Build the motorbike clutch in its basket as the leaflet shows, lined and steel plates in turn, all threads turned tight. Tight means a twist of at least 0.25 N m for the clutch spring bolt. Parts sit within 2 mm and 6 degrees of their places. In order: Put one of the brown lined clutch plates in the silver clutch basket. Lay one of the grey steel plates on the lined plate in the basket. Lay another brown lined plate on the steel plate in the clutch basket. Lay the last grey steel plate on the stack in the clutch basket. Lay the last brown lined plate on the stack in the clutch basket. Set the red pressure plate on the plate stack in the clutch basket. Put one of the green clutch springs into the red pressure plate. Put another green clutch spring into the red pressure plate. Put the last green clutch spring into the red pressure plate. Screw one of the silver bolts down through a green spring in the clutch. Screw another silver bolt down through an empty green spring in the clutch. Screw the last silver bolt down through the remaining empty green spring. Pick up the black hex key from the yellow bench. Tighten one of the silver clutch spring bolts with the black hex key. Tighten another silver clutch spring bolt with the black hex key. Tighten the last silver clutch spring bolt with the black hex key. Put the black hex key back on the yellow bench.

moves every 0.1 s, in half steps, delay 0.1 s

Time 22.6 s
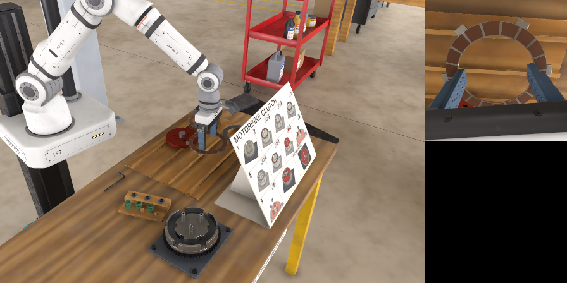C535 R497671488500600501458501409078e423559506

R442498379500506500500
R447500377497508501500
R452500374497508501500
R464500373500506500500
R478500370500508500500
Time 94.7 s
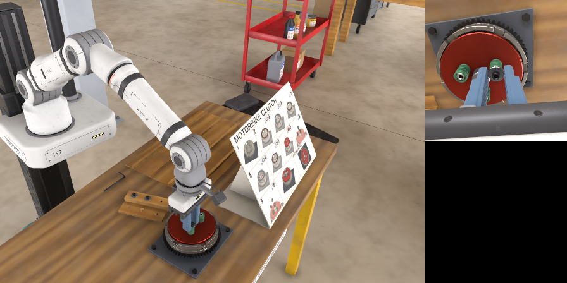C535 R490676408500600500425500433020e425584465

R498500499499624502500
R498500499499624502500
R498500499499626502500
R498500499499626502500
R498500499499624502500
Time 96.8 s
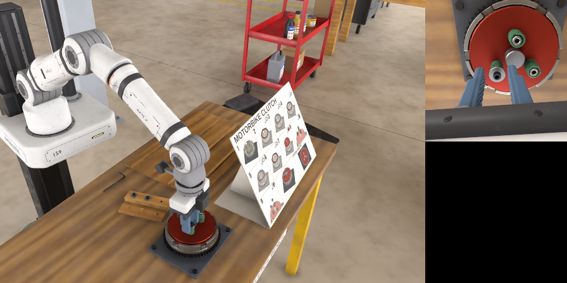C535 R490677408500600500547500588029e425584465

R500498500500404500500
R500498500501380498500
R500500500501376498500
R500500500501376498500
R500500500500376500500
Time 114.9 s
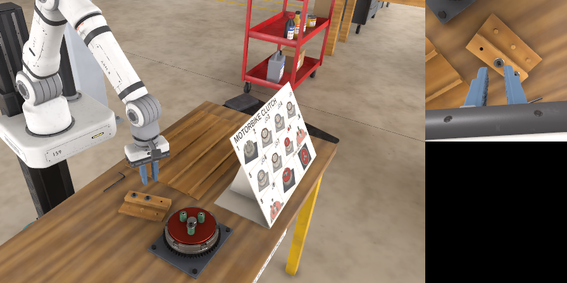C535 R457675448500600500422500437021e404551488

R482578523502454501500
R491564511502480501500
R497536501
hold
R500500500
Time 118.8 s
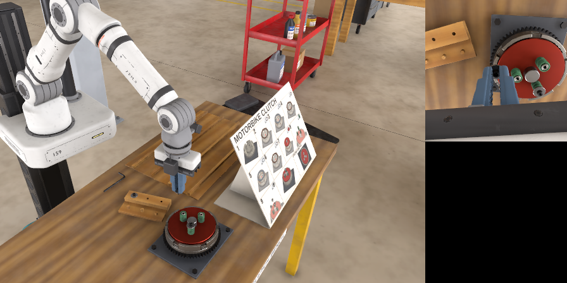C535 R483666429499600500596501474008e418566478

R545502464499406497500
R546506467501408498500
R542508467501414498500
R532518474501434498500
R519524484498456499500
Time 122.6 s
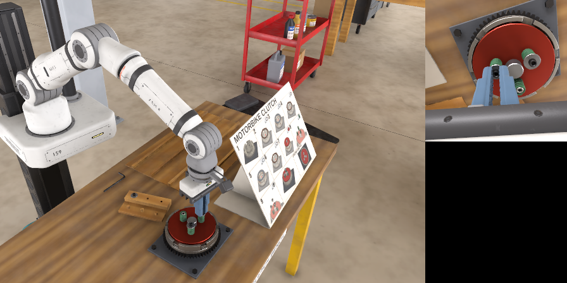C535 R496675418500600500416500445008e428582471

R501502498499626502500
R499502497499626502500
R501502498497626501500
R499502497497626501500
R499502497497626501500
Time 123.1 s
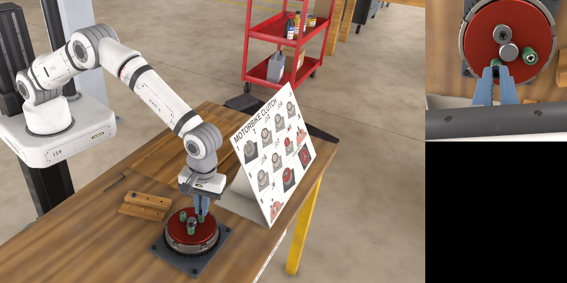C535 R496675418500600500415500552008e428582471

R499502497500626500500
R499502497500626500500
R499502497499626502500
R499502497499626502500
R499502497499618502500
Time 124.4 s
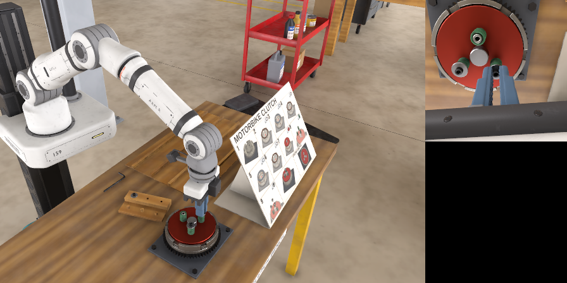C535 R496675418500600501542499591008e428582470

R500500500500500500521
hold
hold
hold
hold
hold
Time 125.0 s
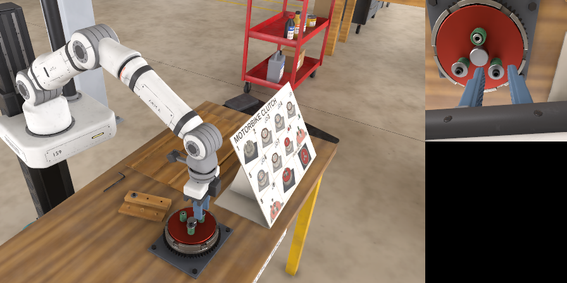C535 R496675418500600501542499591029e428582470

R500500500500496500500
R500500500498460499500
R498502499498412499500
R498500499500384500500
R500500500501376498500
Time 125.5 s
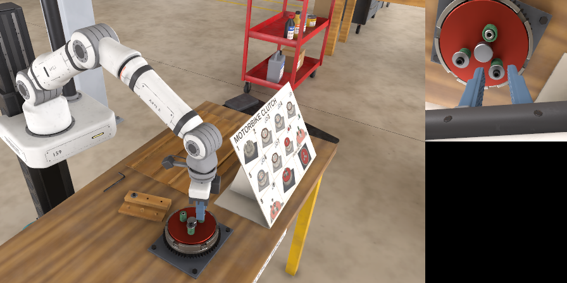C535 R496675418500600500492500600029e428582471

R500500500501376498500
R500500500501376498500
R500500500500376500500
R500502500500376500500
R499502502500374500500
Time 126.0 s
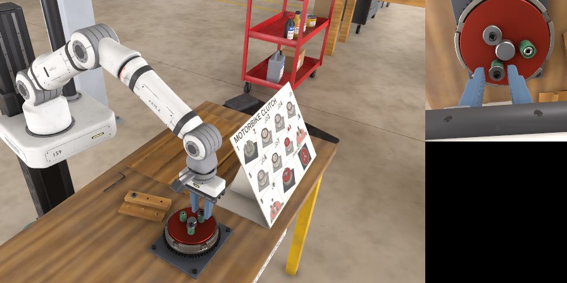C535 R496676418500600500407500536029e428582471

R500500500501374498500
R500500500501376498500
R500500500500376500500
R500500500500376500500
R500500500500376500500
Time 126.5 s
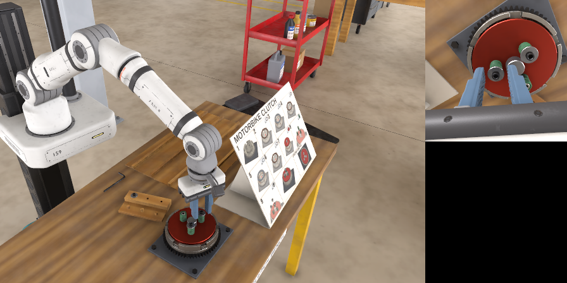C535 R497676418500600500427500431029e428582470

R498500499500376500500
R499502502500374500500
R499502502501374498500
R500500500501376498500
R498498499500376500500
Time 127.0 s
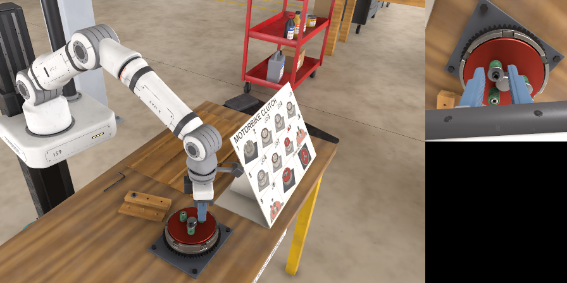C535 R496676418500600500531500405029e428582470

R500500500500376500500
R500502500500376500500
R500500500501378498471
R500500500501416498500
R500500500500464500500
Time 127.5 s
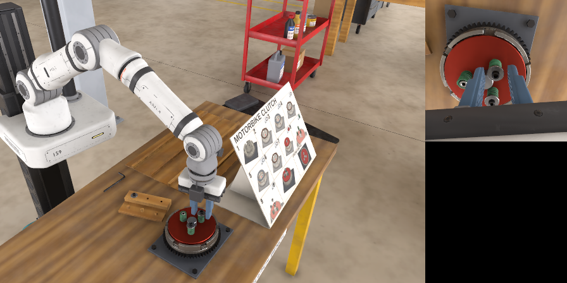C535 R496676418500600500597500476022e428583470

R500500500
R500500500500502500500
R500500500500540500500
R500500500500588500500
R500500500499618502500
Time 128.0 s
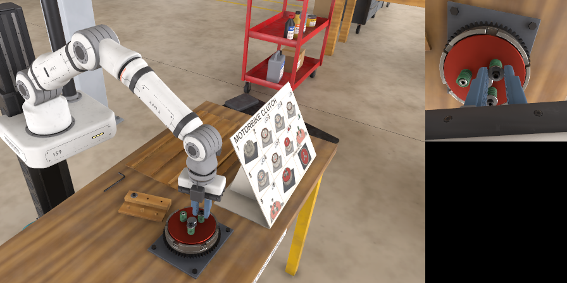C535 R496676418500600500588500452020e428582470

R500500500499624502500
R500500500499624502500
R501500498500624500500
R501500498500626500500
R501500498499626502500
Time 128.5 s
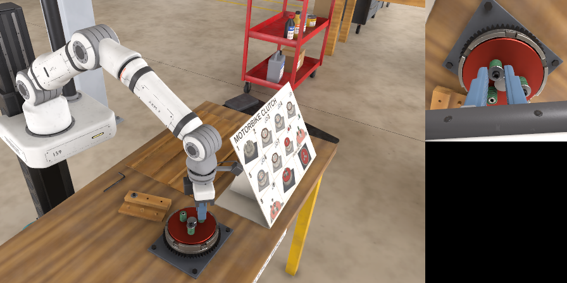C535 R496676418500600500495500400020e428582470

R501500498499624502500
R501500498499624502500
R502500496497624501500
R502500496497626501500
R502500496497626501500
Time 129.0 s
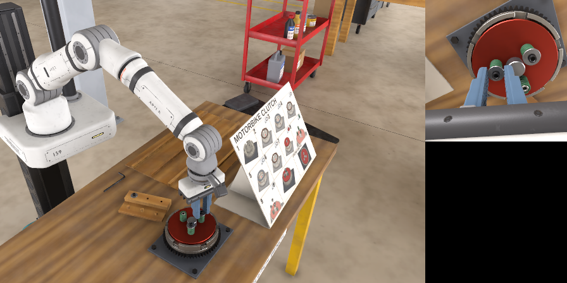C535 R496676418500600501408500462020e428583470

R502500496497624501500
R500500496499624502500
R500500496499624502500
R499500497499624502500
R499500497497624501500
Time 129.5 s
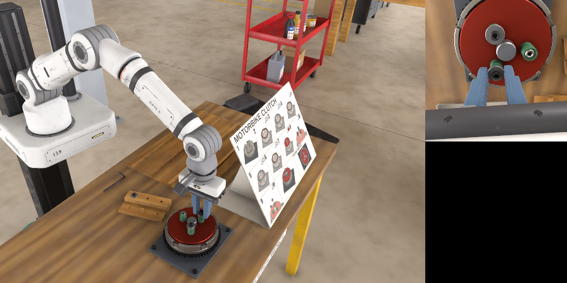C535 R497676418500600501425500567020e428583470

R499500497499626502500
R499500497499626502500
R499500497499624502500
R499500497499620502500
R499500497499584502500
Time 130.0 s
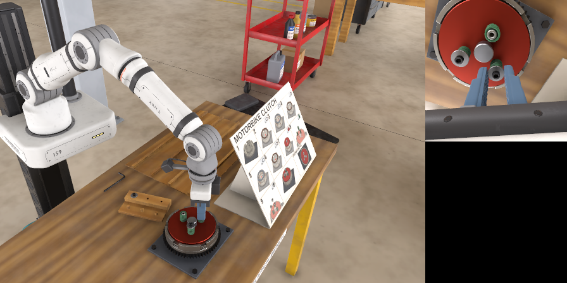C535 R497676418500600500527500596020e428583470

R498500499499538502500
hold
hold
R498500499498500499510
R498500499498500499509
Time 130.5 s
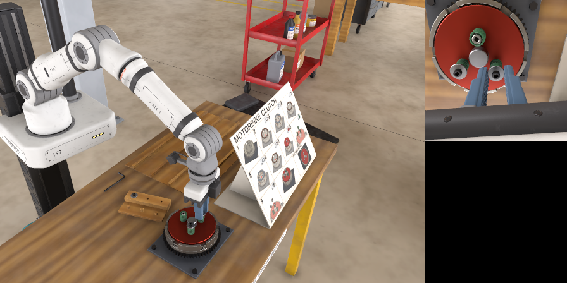C535 R497676418500600500543500590020e428582470

hold
hold
R500500500500496500500
R500500500500458500500
R500500500500412500500
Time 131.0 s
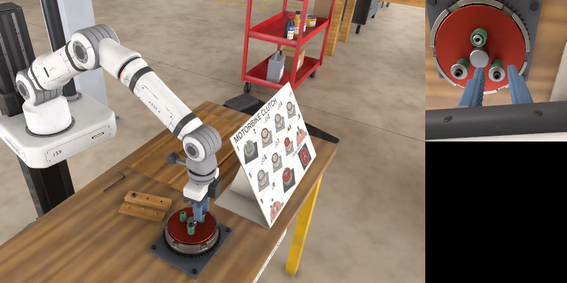C535 R496677418500600500533500595029e428582470

R500500500500384500500
R500498500500376500500
R500498500501376498500
R499500502501376498500
R499500502500376500500
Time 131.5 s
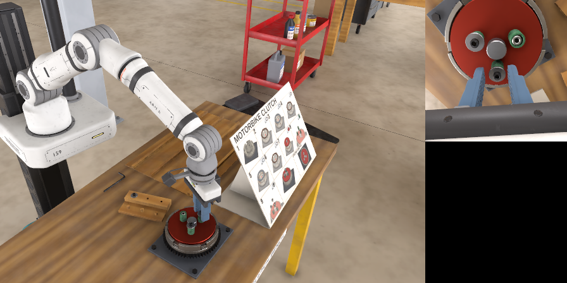C535 R496677418500600500432500573029e428582470

R500500500500374500500
R500500500502374501500
R500500500503376499500
R500498500501376498500
R500498500501376498500
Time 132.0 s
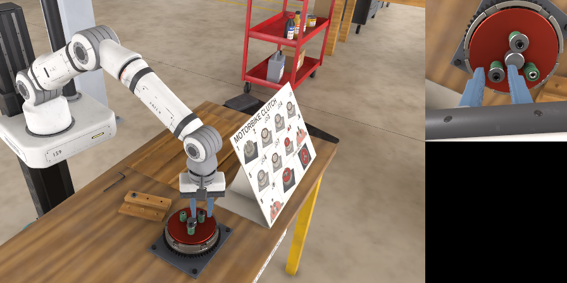C535 R497677418500600500405500470029e428583470

R500498500500376500500
R500500500500376500500
R499500502501374498500
R497500501501374498500
R498500499501376498500
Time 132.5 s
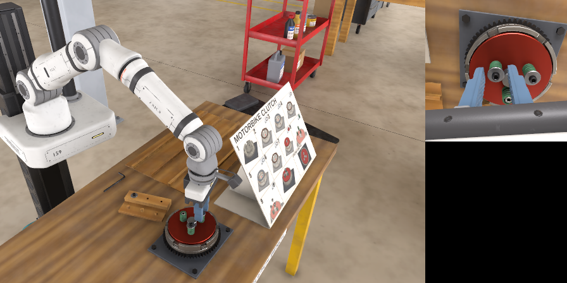C535 R496677418500600500486500401029e428583470

R500500500500376500500
R500500500500376500500
R500498500501376498500
R500498500501376498500
R500498500499378497471
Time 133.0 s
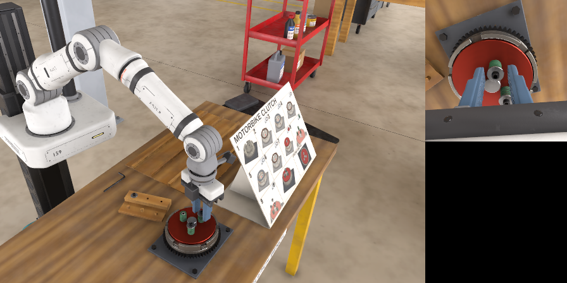C535 R496677418500600500583500444029e428583470

R499500502498414499500
R500500500500464500500
R500500500
hold
R500498500500500500500
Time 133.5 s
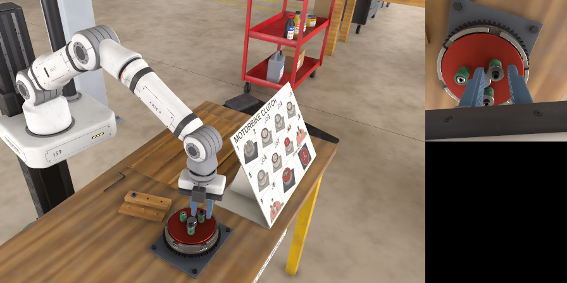C535 R496677418500600500598500479029e428583470

R500498500
hold
R500500500500504500500
R500500500500540500500
R500500500500588500500
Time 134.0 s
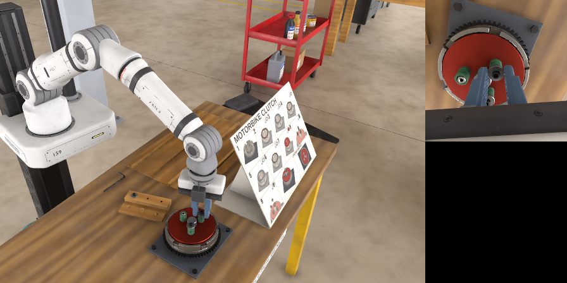C535 R496676418500600500595500469021e428583470

R500500500500616500500
R500500500499624502500
R502500501499624502500
R503500499499624502500
R503500499500624500500
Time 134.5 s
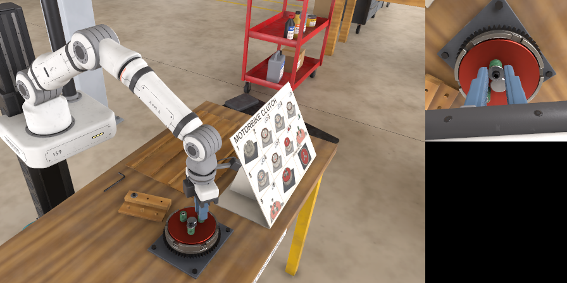C535 R496677418500600500517500401021e428583470

R503500499500624500500
R503500499500626500500
R502500496497626501500
R502500496497624501500
R502500496497624501500
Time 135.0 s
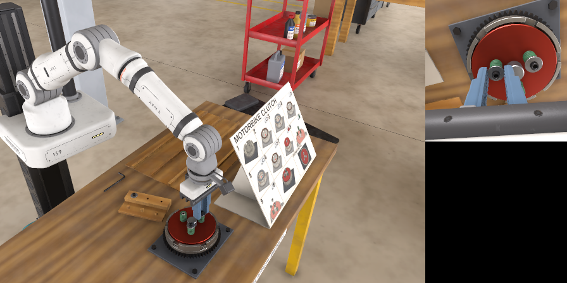C535 R496677418500600500418500442021e428583470

R502500496497624501500
R502500496499624502500
R500500496499626502500
R500500496497626501500
R500500496497624501500
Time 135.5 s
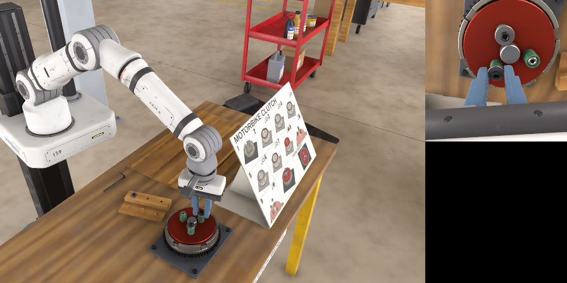C535 R497677418500600501413500549021e428583470

R499500497499624502500
R499500497499624502500
R499500497499624502500
R499500497499624502500
R499500497499622502500
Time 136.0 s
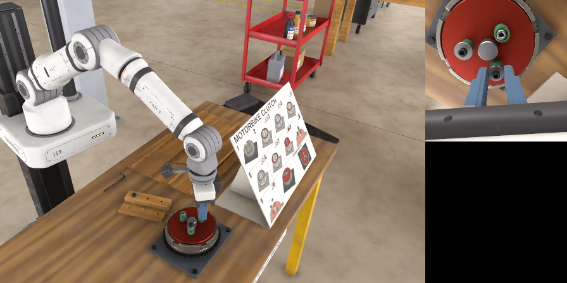C535 R497677418500600500506500600021e428583470

R498500499499586502500
hold
R498500499500508500500
hold
R498500499500500500510
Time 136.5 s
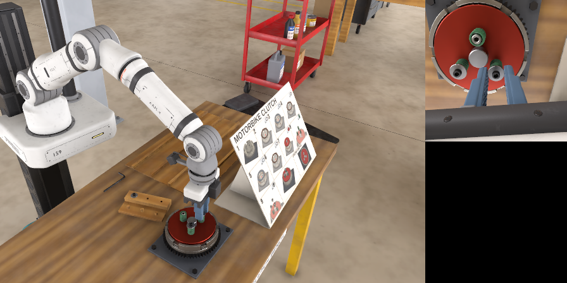C535 R497677418500600500543499590021e428583470

R498500499500498500509
hold
hold
R500500500500498500500
R500500500500460500500
R500500500500412500500
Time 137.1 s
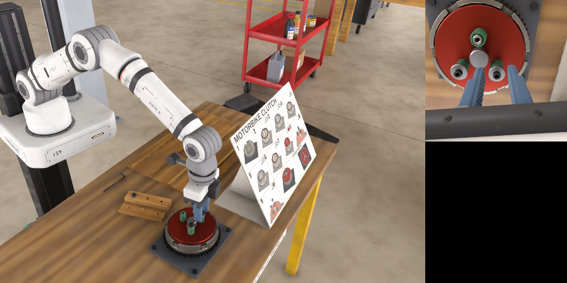C535 R496677418500600501540499592030e428583470

R500498500498384499500
R499498502501376498500
R499498502501374498500
R500500500501376498500
R500500500500376500500
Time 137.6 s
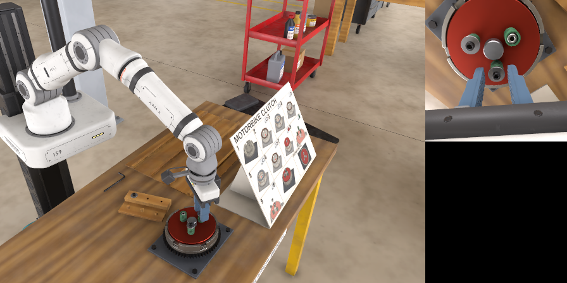C535 R496677418500600500440500580030e428583470

R500500500500376500500
R500500500501376498500
R500500500501376498500
R498500499500374500500
R500500500500374500500
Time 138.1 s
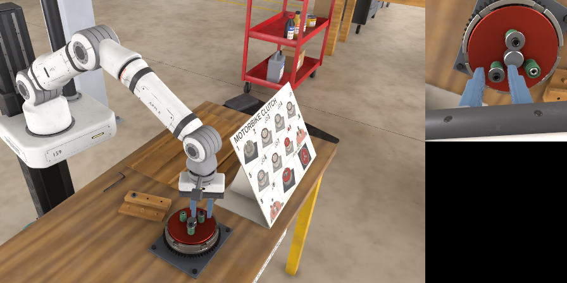C535 R496677418500600500402500481030e428583470

R500500500500376500500
R499498502501376498500
R499498502501376498500
R500498500500376500500
R500500500500376500500
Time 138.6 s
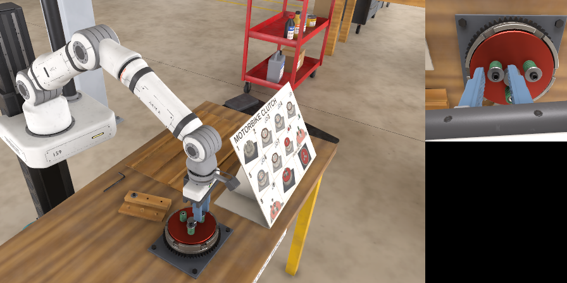C535 R496677418500600500475500403030e428583470

R500500500500374500500
R498500499501374498500
R500500500501376498500
R500500500500376500500
R500498500500378500471
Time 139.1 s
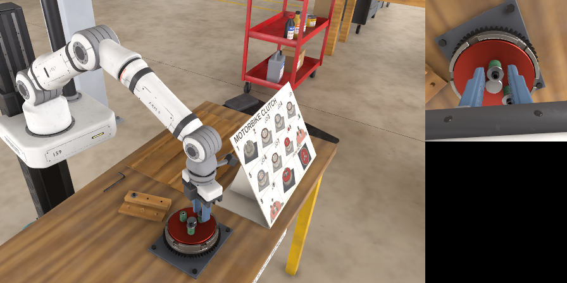C535 R496677418500600500577500436030e428583470

R499498502500416500500
R500500500501464498500
R500500500
hold
hold
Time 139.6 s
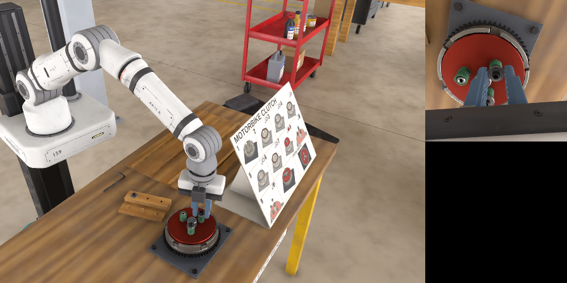C535 R496677418500600500598500480021e428583470

R500500500500504500500
R500500500500540500500
R500500500499588502500
R500500500499616502500
R500500500499624502500
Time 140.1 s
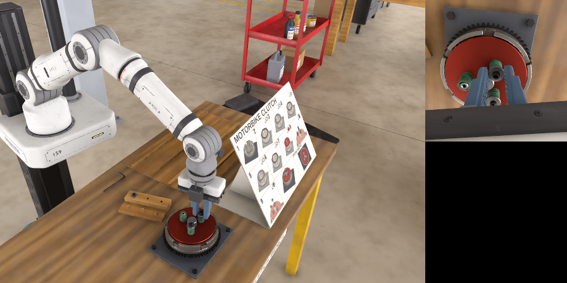C535 R496677418500600500582500442020e428583470

R500500500499624502500
R501500498499624502500
R501500498499626502500
R501500498500626500500
R501500498500624500500
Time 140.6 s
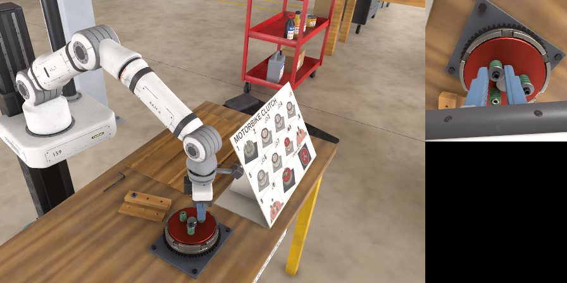C535 R496677418500600500483500401020e428583470

R501500498499624502500
R501500498499624502500
R502500496497626501500
R502500496497626501500
R502500496497624501500
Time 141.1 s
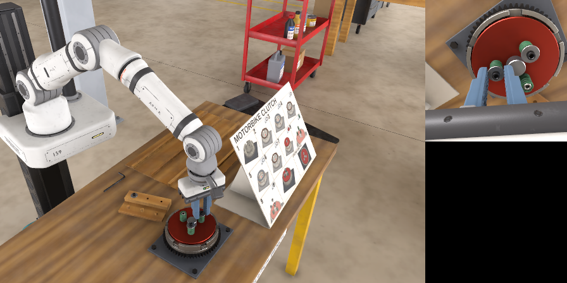C535 R496677418500600500404500473020e428583470

R500500496499624502500
R500500496499624502500
R499500497499626502500
R499500497499626502500
R499500497499624502500
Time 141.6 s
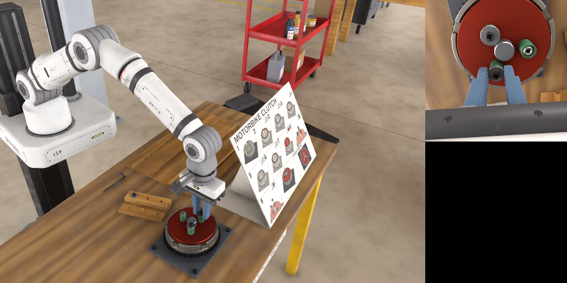C535 R497677418501600501434500575020e428583470

R499500497499624502500
R499500497499624502500
R499500497499622502500
R499500497499584502500
R498500499499536502500
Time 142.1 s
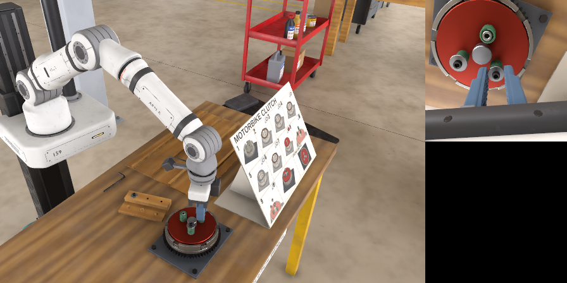C535 R497677418501600500536500593020e428583470

hold
hold
R498500499500500500510
R498500499500500500509
hold
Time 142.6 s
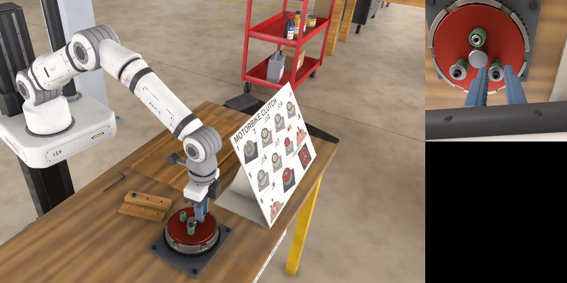C535 R496677418500600500543500590026e428583470

hold
R500500500500498500500
R500500500500464500500
R500498500500422500500
R500498500500398500500
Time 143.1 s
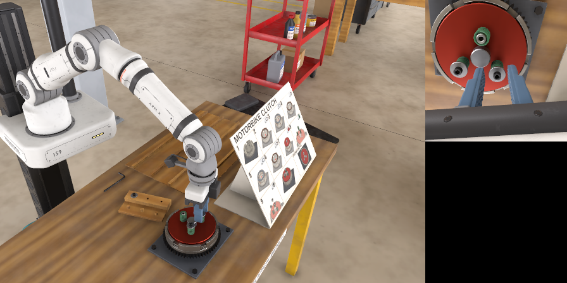C535 R496677418500600500517500599029e428583470

R500498500500392500500
R500500500501392498500
R499500502501392498500
R499498502501392498500
R500498500500392500500
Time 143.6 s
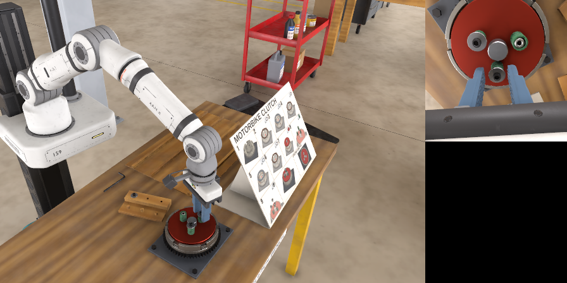C535 R496677418500600500428500570029e428583470

R500500500500392500500
R500500500501390498500
R500498500501390498500
R500498500500392500500
R500500500500392500500
